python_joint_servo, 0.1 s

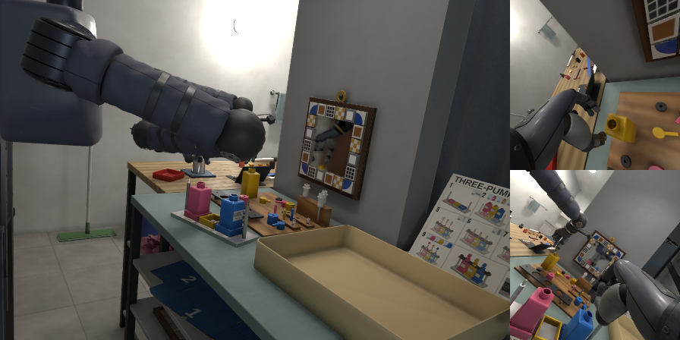R joints 73 17 -112 132 -18 -89 99, 409 82 210, 56 32 -77, 67 37 64, 0, tips 21 44 80, 17 47 124, 6 44 75, -10 40 66, -22 39 60. L joints 75 50 -85 77 45 -78 88, 644 421 150, 0 0 -100, -58 -81 0, 39, tips 15 -19 124, 24 -74 126, 6 -74 125, -10 -40 66, -21 -39 60. Torso joints 798. Base. Camera 158 -1015 456, 33 92 -22, 94 -31 12
right.servo_j([1.276, 0.301, -1.960, 2.296, -0.307, -1.546, 1.720])
right.gripper.move(0.000)
right.move_thumb(0.021, 0.044, 0.080)
right.move_index(0.017, 0.047, 0.124)
right.move_middle(0.006, 0.044, 0.075)
right.move_ring(-0.010, 0.040, 0.066)
right.move_little(-0.022, 0.039, 0.060)
left.servo_j([1.311, 0.877, -1.481, 1.347, 0.782, -1.369, 1.537])
left.gripper.move(0.039)
left.move_thumb(0.015, -0.019, 0.124)
left.move_index(0.024, -0.074, 0.126)
left.move_middle(0.006, -0.074, 0.125)
left.move_ring(-0.010, -0.040, 0.066)
left.move_little(-0.021, -0.039, 0.060)
torso.move(0.798)
base.move(0.000, 0.000, 0.000)

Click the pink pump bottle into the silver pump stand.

right.servo_j([1.273, 0.306, -1.963, 2.300, -0.314, -1.550, 1.721])
right.move_index(0.017, 0.048, 0.125)
right.move_little(-0.023, 0.038, 0.060)
left.servo_j([1.314, 0.819, -1.476, 1.308, 0.775, -1.372, 1.525])
left.move_thumb(0.015, -0.020, 0.124)
left.move_little(-0.021, -0.039, 0.059)
base.move(0.000, 0.000, 0.024)
